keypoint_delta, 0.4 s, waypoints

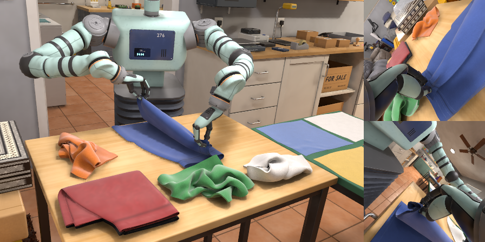R -122 395 1192, 30 94 16, 83 -34 44, 0, tips 11 38 102, 19 45 104, 4 48 105. L 96 450 961, 14 98 10, 82 -17 55, 0, tips 14 -35 103, 17 -48 105, 4 -45 104. Base. Camera 1311, 2 37 93, 100 -6 0

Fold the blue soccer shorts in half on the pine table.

R475528487510496504510495504t505521488i497484492m500491495 L489510493507498504508500504t503474486i500519491m500507496 B500500500
